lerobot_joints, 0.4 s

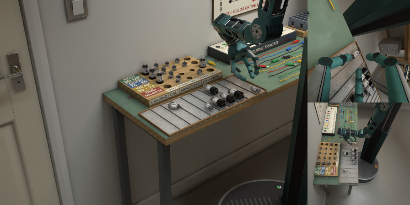R joints 66 4 82 -30 -99 -147, 104 -197 68, -31 63 -71, 46 76 47, 44, tips 0 -30 152, 26 15 152, -27 15 152. Torso joints 824. Base. Camera 588 1357 859, -4 -87 -49, -100 8 -4
{"j1.pos": 66.0, "j2.pos": 3.6, "j3.pos": 82.2, "j4.pos": -29.7, "j5.pos": -98.5, "j6.pos": -147.0, "grip.pos": 30, "thumb_x.pos": 0.0, "thumb_y.pos": -30.1, "thumb_z.pos": 152.1, "index_x.pos": 26.5, "index_y.pos": 15.3, "index_z.pos": 152.3, "middle_x.pos": -26.7, "middle_y.pos": 15.4, "middle_z.pos": 152.4, "t1.pos": 823.7, "forward.pos": 0.0, "left.pos": 0.0, "turn_left.pos": 0.0}

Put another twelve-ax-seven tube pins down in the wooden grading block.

{"j1.pos": 66.0, "j2.pos": 3.3, "j3.pos": 81.3, "j4.pos": -29.7, "j5.pos": -97.4, "j6.pos": -146.4, "grip.pos": 29, "thumb_x.pos": 0.0, "thumb_y.pos": -28.2, "thumb_z.pos": 152.1, "index_x.pos": 24.4, "index_y.pos": 14.4, "index_z.pos": 152.3, "middle_x.pos": -24.7, "middle_y.pos": 14.5, "middle_z.pos": 152.4, "t1.pos": 823.6, "forward.pos": 0.0, "left.pos": 0.0, "turn_left.pos": 0.0}
